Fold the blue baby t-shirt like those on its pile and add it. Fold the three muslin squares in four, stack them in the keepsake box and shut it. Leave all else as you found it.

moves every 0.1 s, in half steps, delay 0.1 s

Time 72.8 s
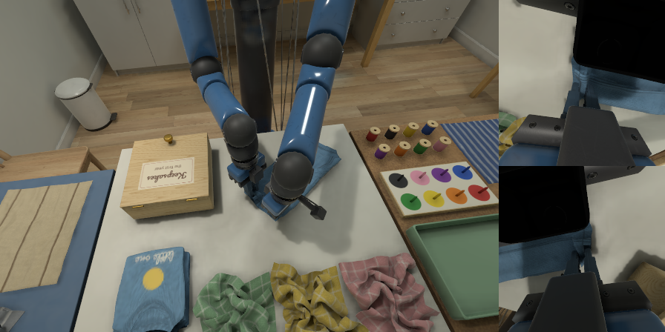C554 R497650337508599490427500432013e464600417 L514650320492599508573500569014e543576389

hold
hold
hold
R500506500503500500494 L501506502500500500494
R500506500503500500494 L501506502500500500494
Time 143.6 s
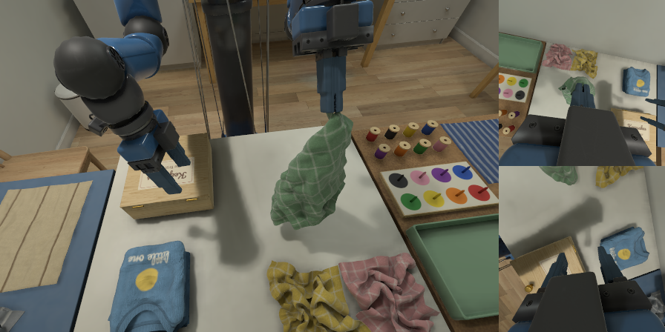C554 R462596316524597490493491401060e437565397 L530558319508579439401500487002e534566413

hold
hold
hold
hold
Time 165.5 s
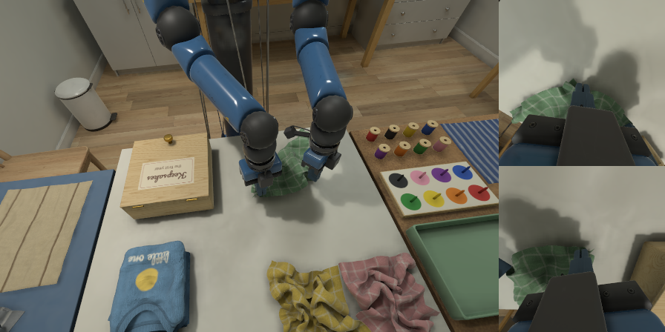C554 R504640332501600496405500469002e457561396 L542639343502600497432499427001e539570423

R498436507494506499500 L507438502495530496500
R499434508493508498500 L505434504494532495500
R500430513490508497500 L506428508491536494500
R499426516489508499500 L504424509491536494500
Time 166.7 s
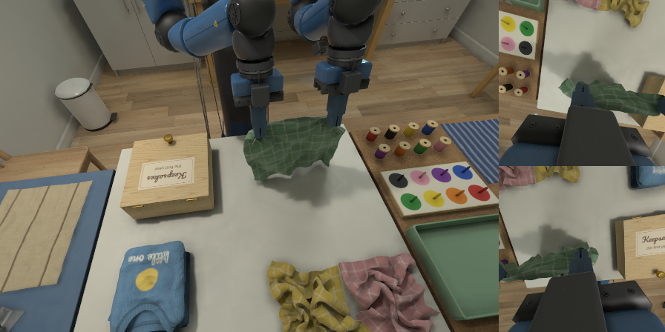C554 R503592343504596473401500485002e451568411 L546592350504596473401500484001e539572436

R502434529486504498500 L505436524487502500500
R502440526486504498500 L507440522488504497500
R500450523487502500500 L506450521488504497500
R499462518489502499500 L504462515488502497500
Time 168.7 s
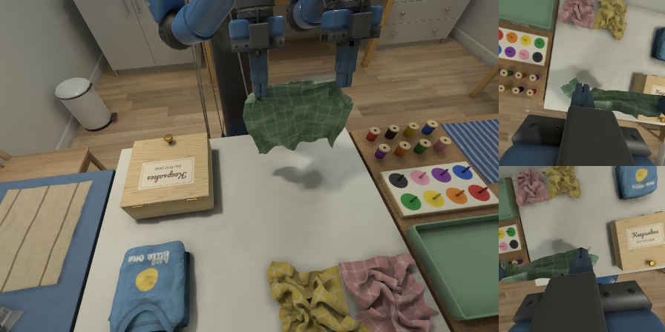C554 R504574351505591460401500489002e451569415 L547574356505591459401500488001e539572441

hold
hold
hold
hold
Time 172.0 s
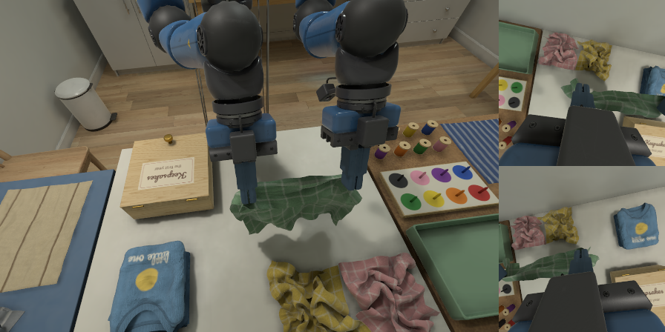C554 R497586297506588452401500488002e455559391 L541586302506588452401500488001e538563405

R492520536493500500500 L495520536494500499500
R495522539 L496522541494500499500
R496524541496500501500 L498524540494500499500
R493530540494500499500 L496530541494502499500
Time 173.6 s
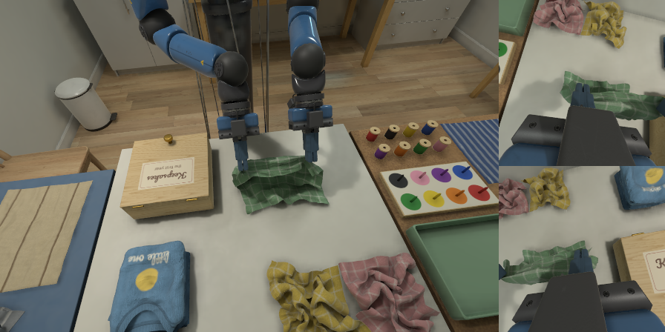C554 R493619337508578437401500488002e432572431 L536619342508578437401500487001e540571458

R493548550494500499500 L496548551494502499500
R494546548494500499500 L495546549493502498500
R492544546496500501500 L495542546494500499500
R492540546496500501500 L494540545494500499500
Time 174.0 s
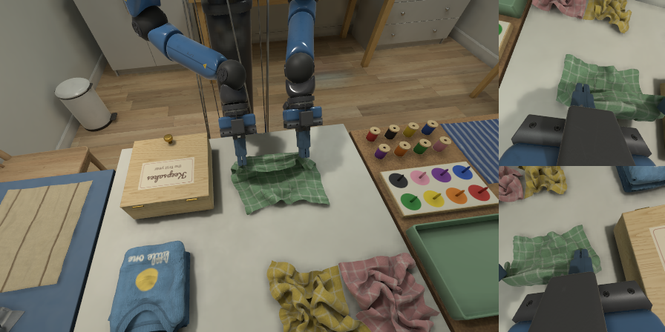C554 R491630348508575434401501488002e426572436 L535630353508574434401500488001e542569469

R492540546494502499500 L495540546496500498500
R494538545494502499500 L495538546496500498500
R494536542496500501500 L496536541494500499500
R496532534496500501500 L496532534494500499500
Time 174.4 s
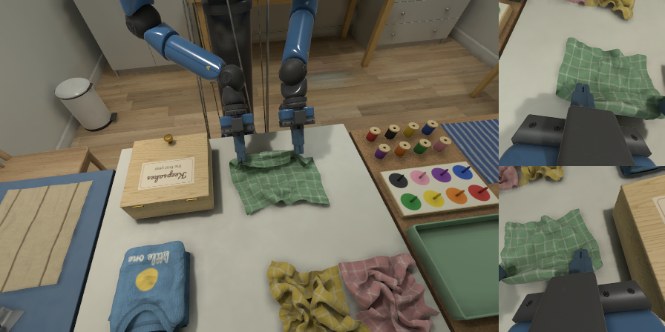C554 R490638357508572431401501489002e420571438 L533638363509572431401500488001e546566476

R495526526496500501500 L496524528494500499500
R497514515 L499514516
hold
R497502500500500500500
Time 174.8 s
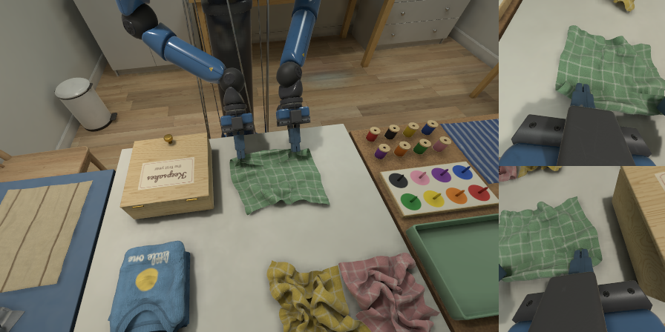C554 R490643363509569428401500488002e418571438 L533643368509569428401500488001e549565478

L500500500
hold
hold
R500500500500502500521 L500500500500500500521
hold
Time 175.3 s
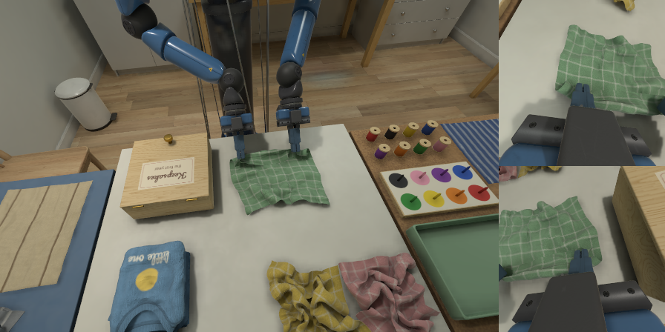C554 R489643363509569428401500488002e418571438 L533643368509569428401500488001e549565478

hold
hold
hold
hold
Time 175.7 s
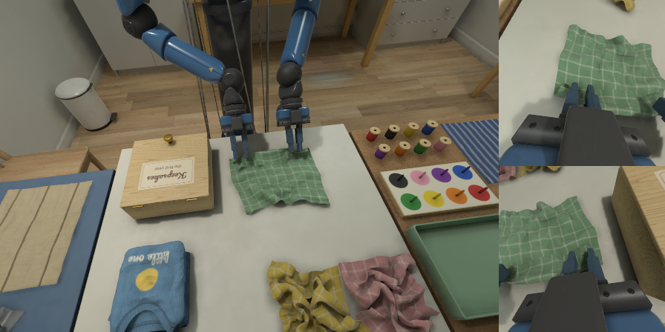C554 R489643363508569428401500489023e418571438 L533643369509569428401500488017e549565478

R500500500501500502500 L501498502502500499500
R498496504507500502500 L501496504507500500500
R499490508513500500500 L499492508514500502500
R499486516516500501500 L498486514517500502500
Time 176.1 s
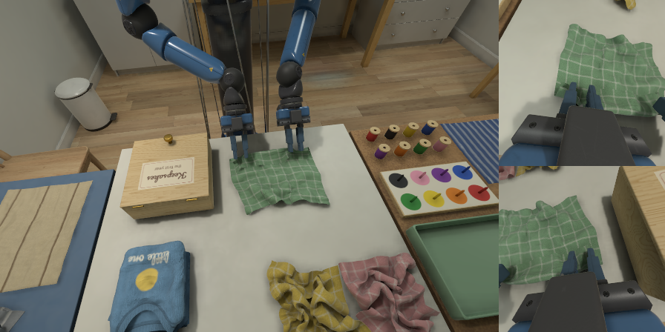C554 R489643364508571430401500489023e418571438 L533643369509571430401500488022e549565478

R499480521517500502500 L497480520517500502500
R499478521517498502500 L497478520517500502500
R498478517517498502500 L498476517516502501500
R499478508516490508500 L499478508516510498500
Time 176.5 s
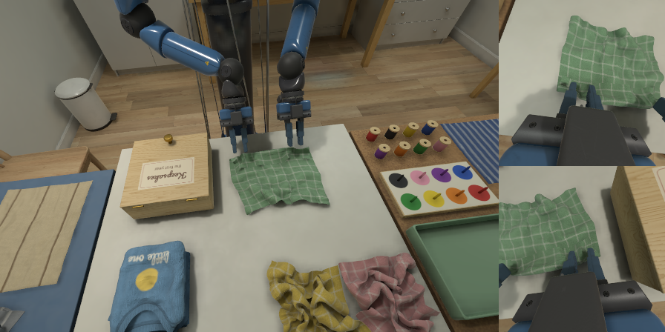C554 R489639368507579439401500488023e417571439 L532639373508579439401500488022e548564480

R500480503514480512497 L501482502517520492497
R500482497514474515500 L504482499517528489500
R498482494513470517500 L508480497517532487500
R498480494513468517500 L509480496516532485500
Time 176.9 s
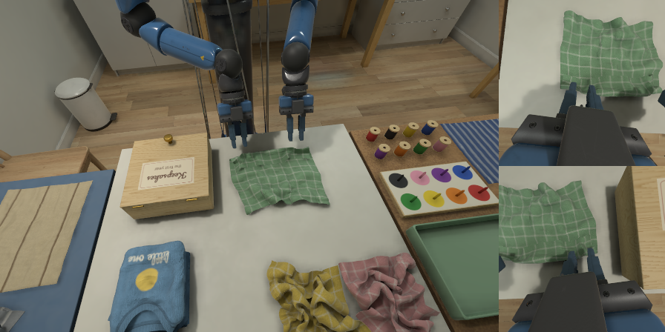C554 R489634369508586450403494475023e417571440 L533634374504586449400505502022e545565480

R498482494512468516495 L512482496516532485495
R498484494512466516500 L514484495516532488500
R498484494513466517497 L511484494517532487497
R498486491513468517500 L510486493516532485500
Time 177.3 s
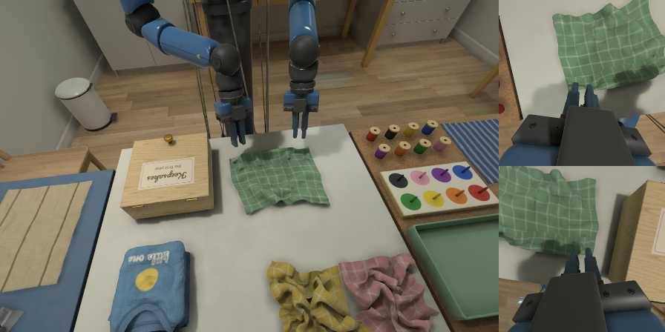C554 R488631367508591459412487454015e421571440 L535631373502591458404513524014e541567476

R498490491512468516500 L510490493515534486500
R498494494512468516500 L508494494516534488500
R501498494511466514497 L506498495516532491500
R502502496510466510500 L505502496512532493500
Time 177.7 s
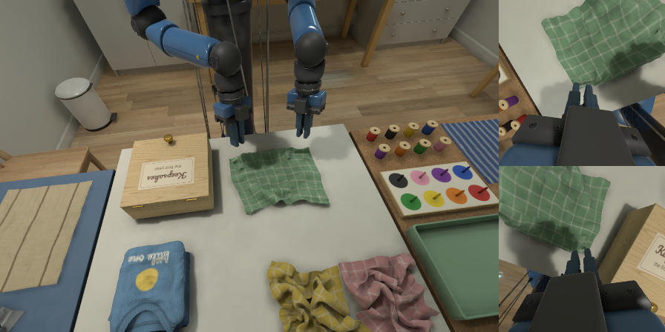C554 R488628366505596471431482430012e426572437 L537628372502595470417518552011e539569469

R501502494510466507500 L504504495511534494497
R501506494509466506500 L504506495512534496500
R500508493509466506500 L502506493512534496500
R500508493510466507500 L502510493512534496500
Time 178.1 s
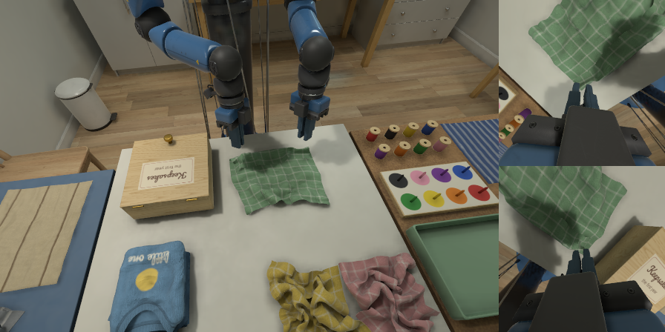C554 R488629364505598480453485413007e429572434 L538629370500598479433516573007e538570463

R501510494510468507503 L502510493510534497500
R501510494509468506503 L504510495510532497500
R499510496509466506493 L502510496512532496494
R501508494509466506500 L502510496512534496500
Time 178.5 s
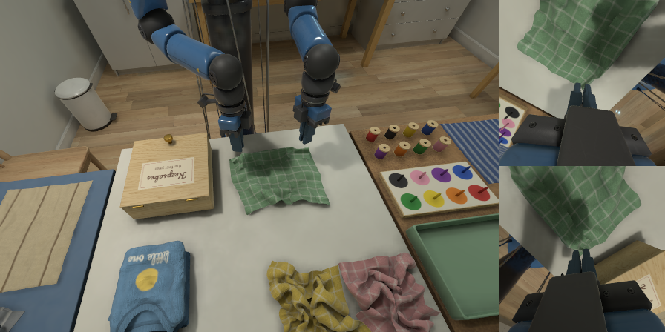C554 R488631363504599489477490403007e433572430 L539631369498599488455510589006e538572456

R502510496510466507500 L502508496510534497500
R500508497510466507500 L502506496510534497500
R500504497509468506500 L500506497510532497500
R500502497505482504500 L500502497506518498500
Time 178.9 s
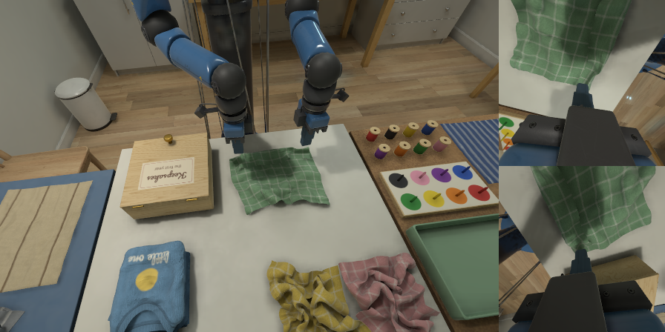C554 R488633362502600496500496400000e436572425 L539633368498600496476504597000e538572450

R500500500503494500500 L500500500502506499500
hold
hold
hold
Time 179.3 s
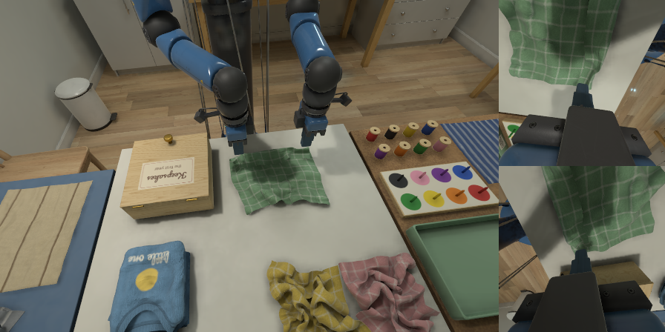C554 R488634362500600500512500401000e438572424 L539634368500600500488500599000e538572448

hold
R506518491 L499518496503500500500
R509536483501500502500 L497536490
R513546477503500500500 L498546484503500500500
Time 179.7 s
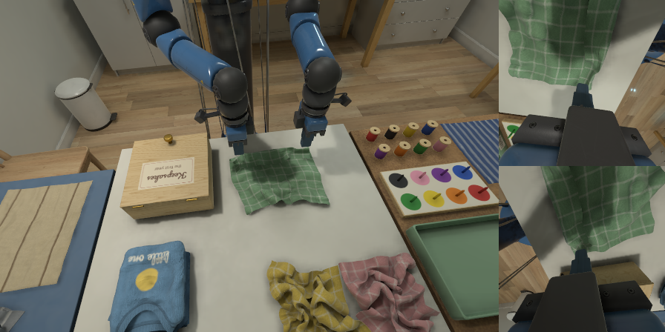C554 R489635361501600500512500401000e438572423 L539635368499600500488500599000e538572447

R515550476503500500500 L498548484503500500500
R511546481503500500500 L497544487503500500500
R507536487503500500500 L498538491503500500500
R504526495 L499528496
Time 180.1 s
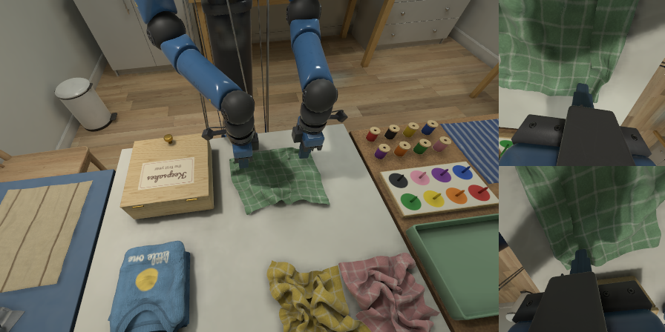C554 R492646357500600503512503401000e443570417 L538645364499600503488497599000e538572442

R502520499 L498520501
R500514500 L498512501
R500508500499500498513 L500508500500500500513
R500504503 L500504500
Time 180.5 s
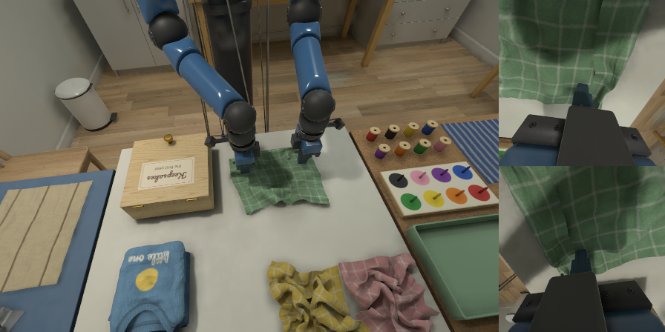C554 R492650356500600503512503401000e445570414 L538650364499600504488496599000e538572439

R499502506500500500527 L501500504500500500527
R497502510 L500500510
R497502512500500500532 L498500514500500500536
R498502517 L497500515
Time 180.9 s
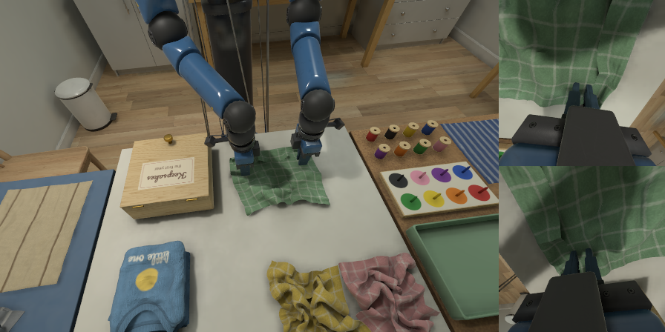C554 R492651357500600503512503401023e444570415 L538651365499600504488496599019e538572440

R497502520501500502516 L498500517500500500520
R497502522 L497500520
R497502522502500499514 L499502521500500500514
R495500524 L499500521
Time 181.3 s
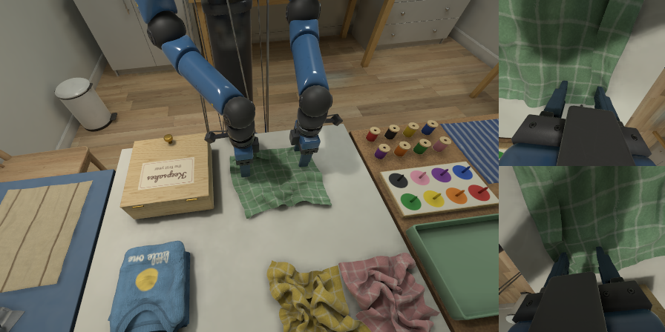C554 R492651360500600503512503401054e443571418 L538650369499600503488497599053e538572444

R496502521500500500513 L497500520500500500514
R497500520 L497500520
R499500518501500502514 L498500517500500500513
R499500516 L498500514
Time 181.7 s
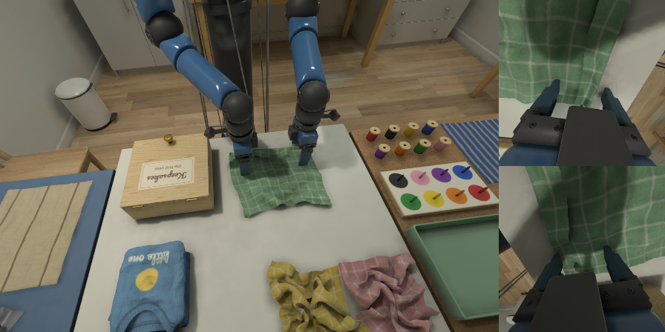C554 R491650365500600502512502401080e440571422 L537650373499600503488497599081e538572449

R499500511 L499500511
hold
hold
hold
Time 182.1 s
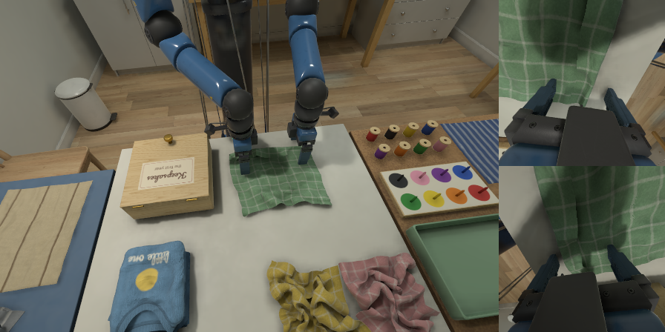C554 R491650367500600503512503401094e439572423 L537650375499600503488497599094e538572451

hold
R499484498499500498488 L500484497500500500488
R501468494497500500476 L501468494497500500476
R501464492496500501500 L501464492496500501500
R501470489494500499476 L503470490497500500468
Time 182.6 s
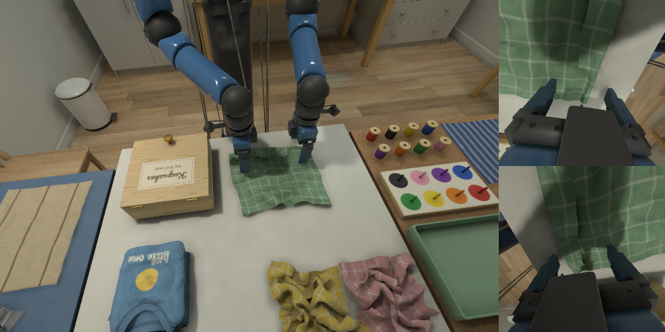C554 R491647367500600502512502401086e438572424 L537647375499600502488498599094e538572452

R498484484 L505484484497500500500
R496494478500500500491 L509494476499500498460
R493500470 L514500469500500500460
R489500466500500500492 L518500461500500500465
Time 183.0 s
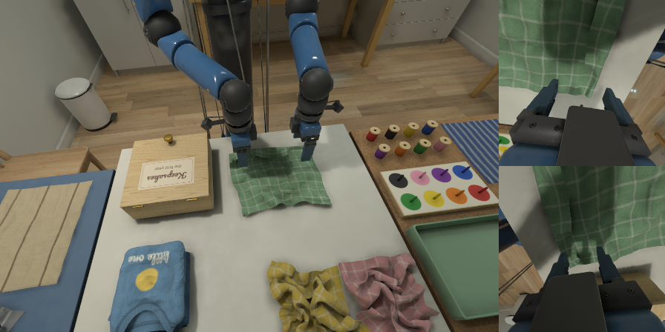C554 R490643363500600500512499401053e438572423 L538643371500600500488500599080e538572450

R485500464 L522500460
R485500464500500500491 L522498460500500500482
R485500471 L519500468
R489498479 L513500475
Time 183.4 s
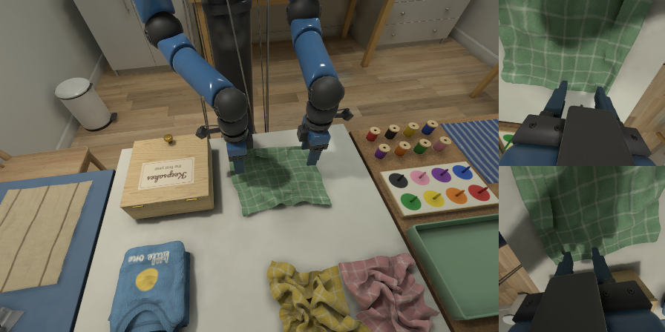C554 R487643355500600500512500401036e440571419 L543643363499600500488500599054e538572442

R496498488 L507500487
hold
hold
R498500501
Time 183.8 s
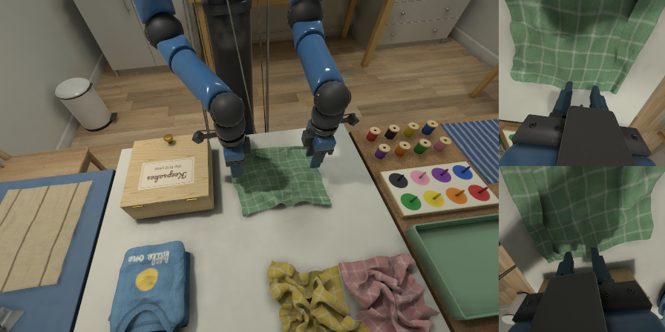C554 R486643352500600500512500401036e441571417 L545643359499600500488500599036e539572438

hold
hold
hold
R509500476 L503500475
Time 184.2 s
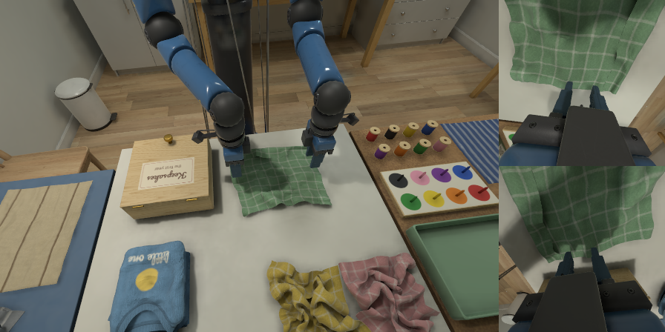C554 R486643352500600500512500401036e441571418 L545643359500600500488500599036e539572438

R518502451500500500497 L507502450500500500497
R525504431 L509504430
R527506424 L510506422
R526504422 L512504420
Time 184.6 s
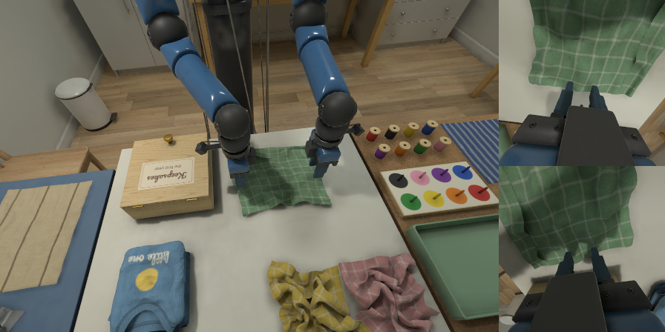C554 R490644341500600500512500401036e446568409 L546644348500600500488500599033e540571428

R524504429 L511504429500500500497
R518504448499500498497 L507504447
R513506467 L504506466
R505514484 L501514484
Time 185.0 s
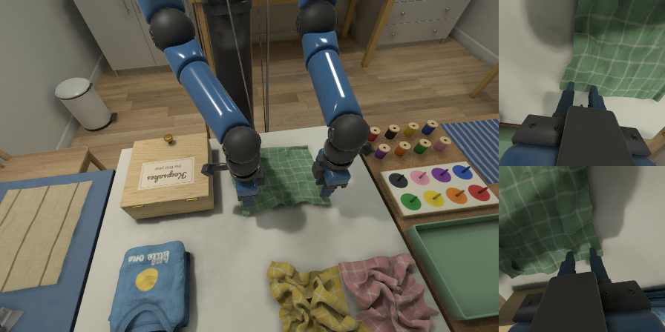C554 R495645328501600500512500401030e455560393 L548645334499600501488499599030e541566412

R501522494 L500522497
R500524500 L500524500
R498520501 L500520500
R496512501 L501512502
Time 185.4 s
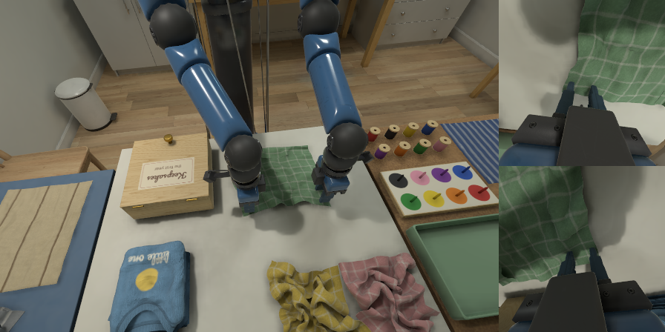C554 R495650326501600500512500401030e457557388 L548650333500600500488500599030e542564408

R492504499 L503504500
R486502498 L507502502
R483502498 L510500500
R483502498 L510500500
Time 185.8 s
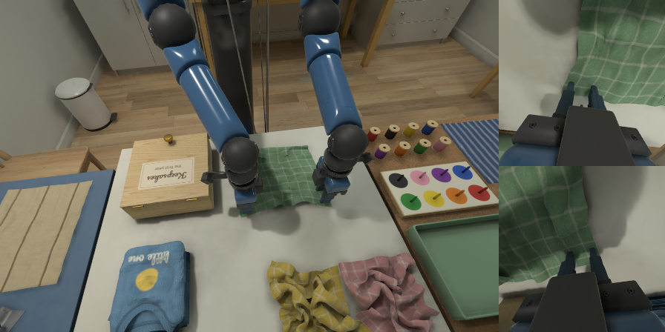C554 R493651326501600500512500401030e457557388 L549651333500600500488500599030e542564407

R486500498 L506498501
R491486504 L502486506
R494472512 L499470508
R498462517 L495464516
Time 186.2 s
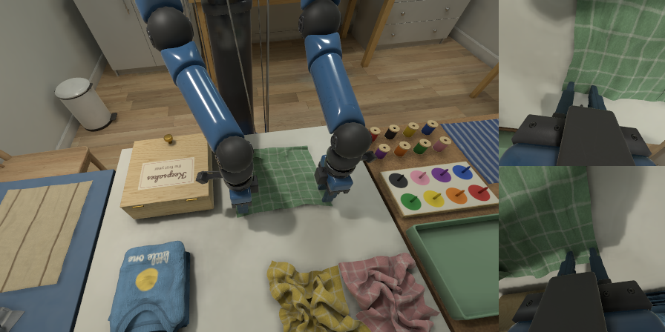C554 R490649326501600500512500401030e454559390 L550649333499600500488500599030e542565408

R497464525500500500503 L494464525500500500503
R492480539 L490480540
R491496554501500502504 L488496554500500500504
R489506571 L483506571
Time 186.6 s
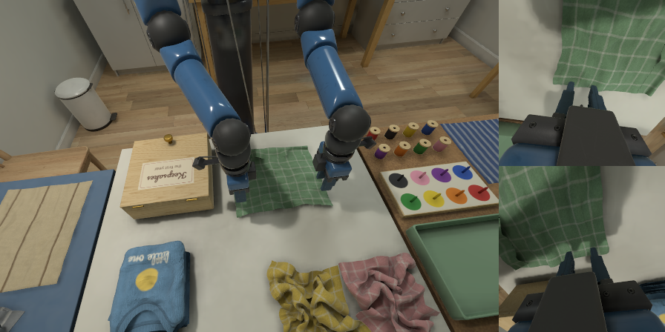C554 R489643333501600500512500401034e450564399 L549643340500600500488500599032e541568416

R486506581500500500500 L482506582
R485506577 L484504578
R490504563 L487504563
R494502535500500500503 L493504533
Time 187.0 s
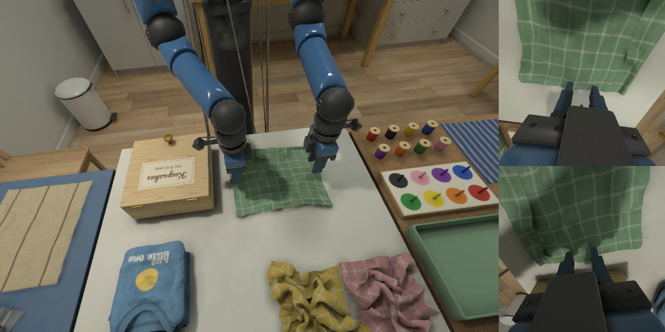C554 R486644349500600500512500401034e443570413 L545644357500600500488500599034e539572433

L497502510500500500503
R500502497
hold
hold
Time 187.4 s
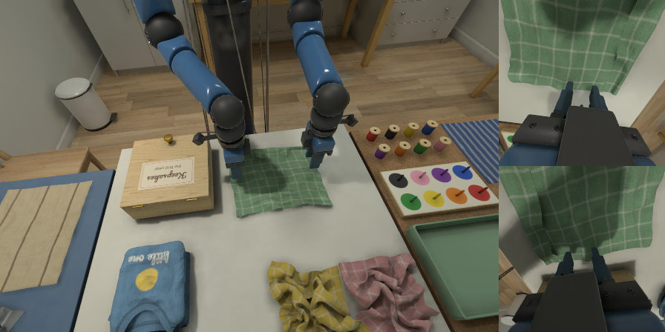C554 R486645352500600500512500401037e441571417 L544644359500600500488500599036e539572438

hold
hold
hold
R497514500 L498514497
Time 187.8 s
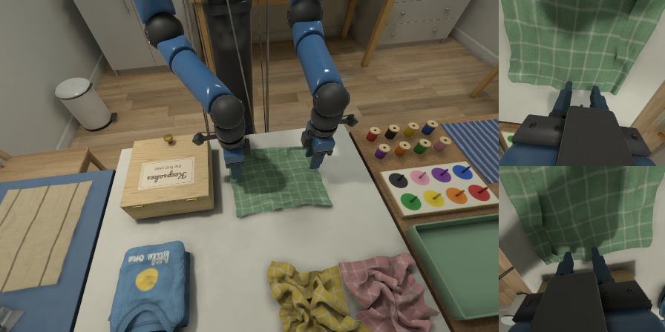C554 R486644352500600500512500401037e441570417 L544644359500600500488500599037e539572438

R494526499 L498526494
R496526498 L498526497
R500520500 L499520498
R501514502 L500514500
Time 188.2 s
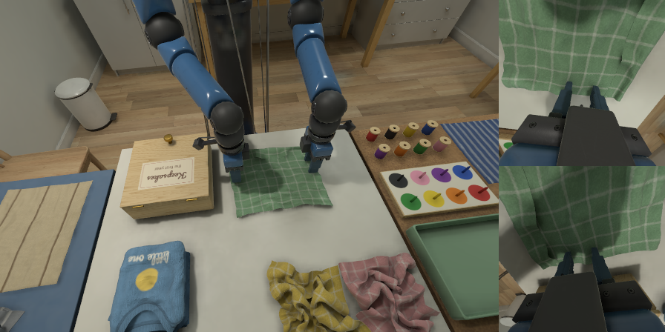C554 R485649352500600500512500401037e442570416 L544649359500600500488500599037e539572437

R500508500 L500510500
R500504500500500500497 L500504500500500500497
L500502503500500500509
hold
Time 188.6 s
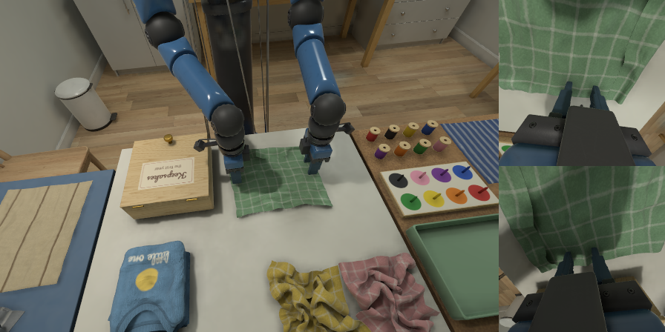C554 R485651352500600500512500401037e442570416 L544651359500600500488500599037e539572436

R500502500500500500490 L500502500500500500490
R500502500500500500490 L500502500500500500490
R498502501500500500490 L500502500500500500490
L500502500501500502490
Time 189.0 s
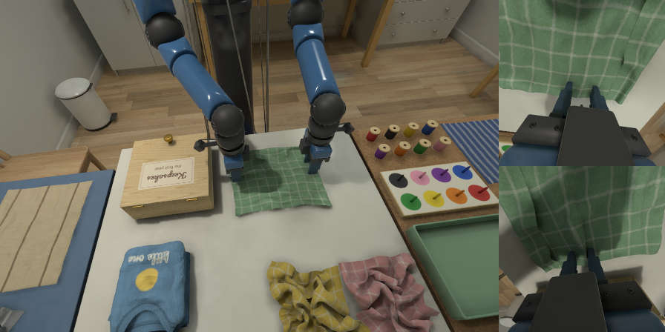C554 R485651352500600500512500401018e442570416 L544651359500600500488500599036e539572436

L500502500501500502490
L500502500500500500492
hold
hold
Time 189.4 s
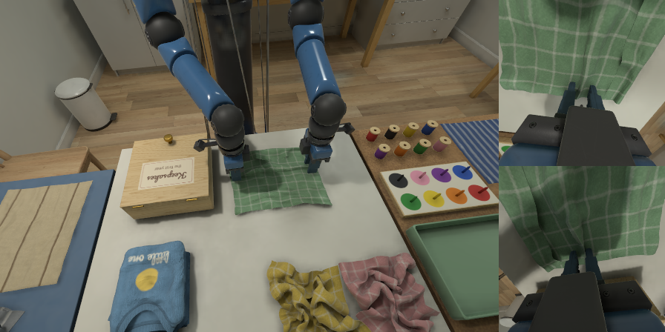C554 R485651352500600500512500401017e442570416 L544651359500600500488500599025e539572436

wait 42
R500502500500500500492 L500502503500500500491
R500502500500500500492 L500502503500500500491
R500502500500500500491 L500502500500500500491
L500502500
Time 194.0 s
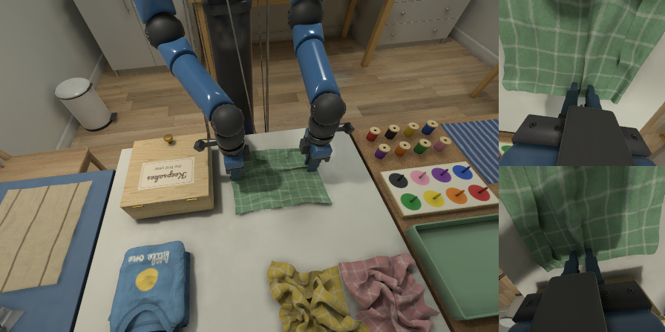C554 R485651352500600500512500401017e442570416 L544651359500600500488500599017e539572436

L500502500500500500495
R498502501500500500495
hold
hold
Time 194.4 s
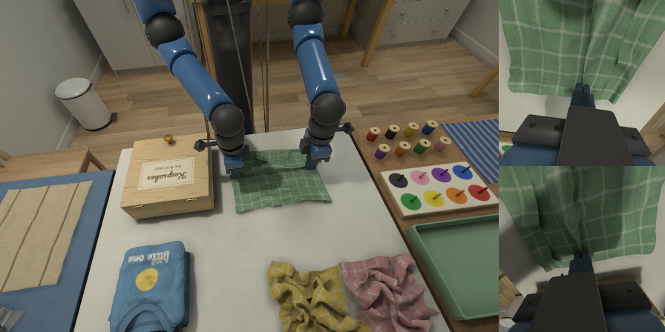C554 R485651352500600499512499401002e442570416 L544651359500600499488500599002e539572436

hold
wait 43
R502484499497498500500 L501484502497498500500
R502464496494498499500 L503464500494496499500
R502450493492498499500 L504448499492496499500
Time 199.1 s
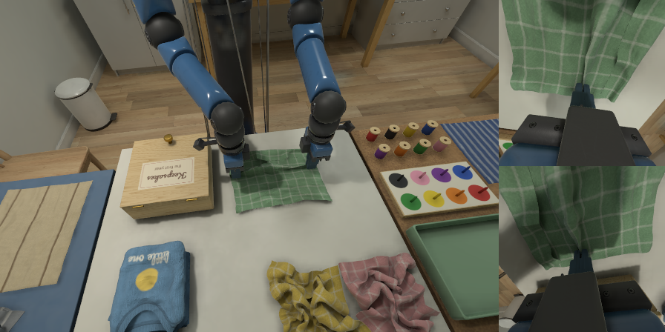C554 R485648351501600498513498401002e442570416 L544648359500600498487502599002e539572437

R502444493490498500500 L504444499490498500500
R506442491490496500500 L506442498490498500500
R509442488490494497500 L506442498490496497500
R513442480489490496500 L509442496489488496500
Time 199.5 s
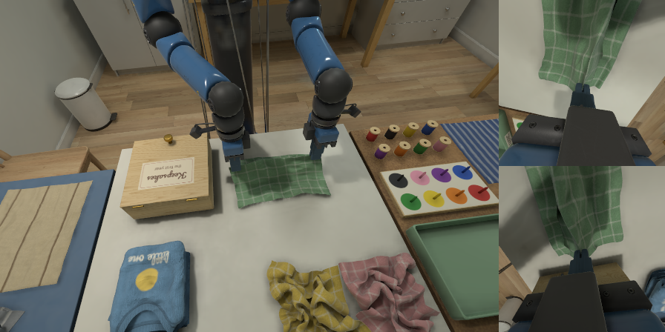C554 R486636350502600491515491402002e440571420 L545636358501600491485509598002e538572443

R517442472486484495500 L514442495486482495500
R526440462485480497500 L521440494485480497500
R536438455485480497500 L525440493485480497500
R543442447484480495500 L528442491485480494500
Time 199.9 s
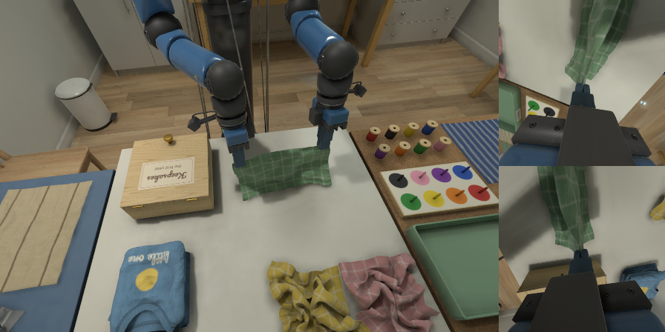C554 R491623343506598481526480406002e440571419 L549623357505598481473520594002e538572447

R546448445484480495500 L530448490485480494500
R547458444485480494500 L531458491486480495500
R549468442485478494500 L532468493486478495500
R556478442486474495500 L530480493487476493500
